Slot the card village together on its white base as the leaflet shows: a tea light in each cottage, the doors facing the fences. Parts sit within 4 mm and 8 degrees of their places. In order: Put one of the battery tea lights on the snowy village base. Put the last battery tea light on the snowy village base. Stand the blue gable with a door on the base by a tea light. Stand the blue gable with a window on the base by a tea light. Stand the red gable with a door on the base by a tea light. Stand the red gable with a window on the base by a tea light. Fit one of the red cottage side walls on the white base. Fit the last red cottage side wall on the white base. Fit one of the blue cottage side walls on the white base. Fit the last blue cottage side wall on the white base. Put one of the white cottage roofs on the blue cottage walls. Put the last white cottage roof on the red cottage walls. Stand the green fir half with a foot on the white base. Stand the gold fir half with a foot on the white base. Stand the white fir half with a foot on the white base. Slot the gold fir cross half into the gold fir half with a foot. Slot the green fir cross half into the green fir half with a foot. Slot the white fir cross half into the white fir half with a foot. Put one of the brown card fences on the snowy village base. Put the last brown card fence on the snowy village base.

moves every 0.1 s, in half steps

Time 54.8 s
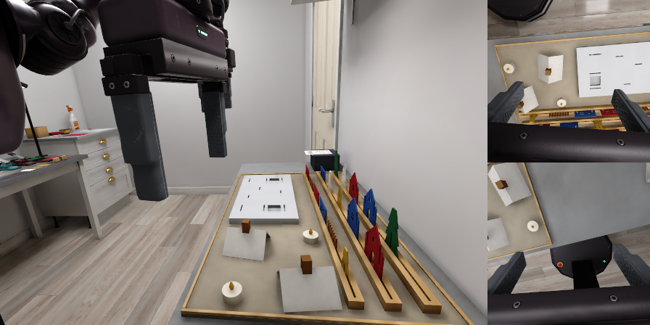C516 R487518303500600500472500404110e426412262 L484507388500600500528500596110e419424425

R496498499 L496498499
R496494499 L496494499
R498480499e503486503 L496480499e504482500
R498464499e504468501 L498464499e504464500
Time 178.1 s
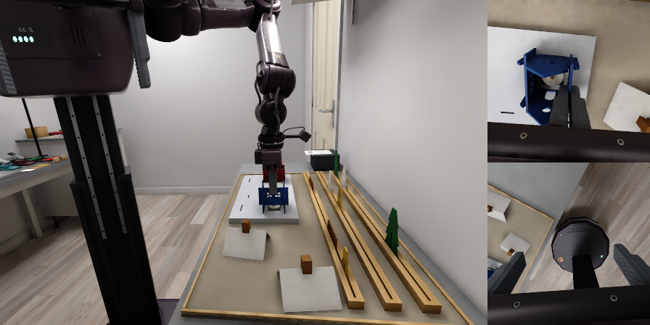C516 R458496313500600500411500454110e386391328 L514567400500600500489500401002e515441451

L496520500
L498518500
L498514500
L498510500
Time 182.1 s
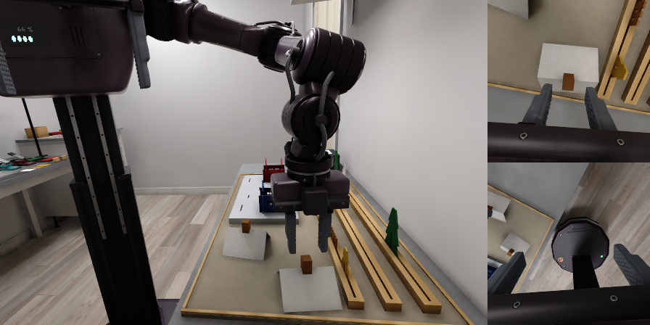C516 R458496312500600500411500454110e386390328 L522565335500600500600500501040e521474405

L498498502500500500500
hold
hold
L496512500
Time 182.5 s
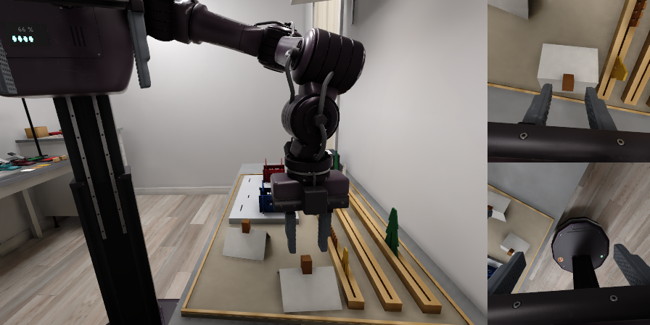C516 R458496313500600500411500454110e386390328 L522565335500600500600500501040e521474405

L496526502
L496528502
L496526502500502498500
L496520502
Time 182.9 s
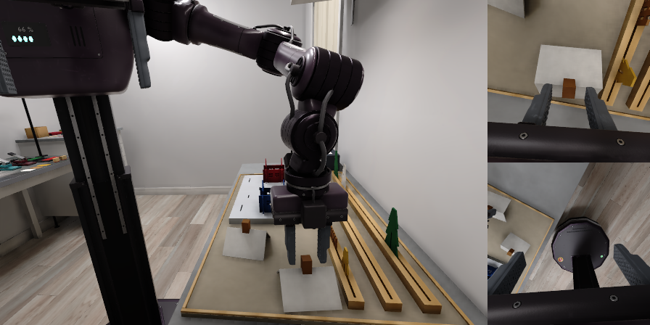C516 R458496313500600500411500454110e386390328 L521571335500600501600500500040e520477404

L498512502
L498504500
hold
hold
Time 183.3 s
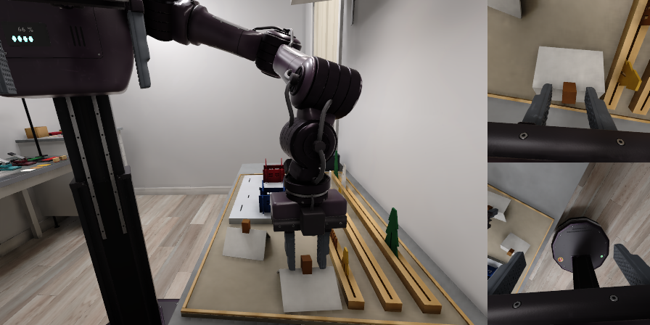C516 R458496313500600500411500454110e386390328 L522573335500600501600500500040e519477404

L498496502498500500472
hold
hold
hold
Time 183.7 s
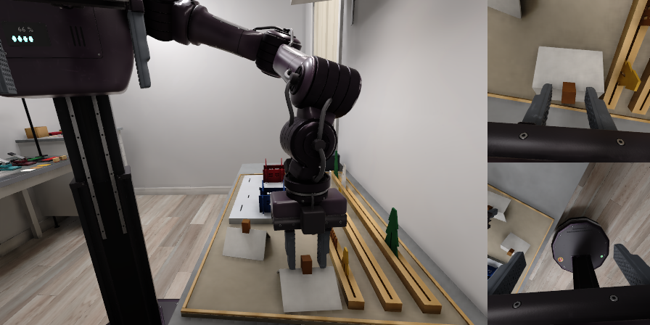C516 R458496313500600500411500454110e386390328 L522573335500600500600500500038e519477405

hold
hold
hold
hold
L496472500500500500496
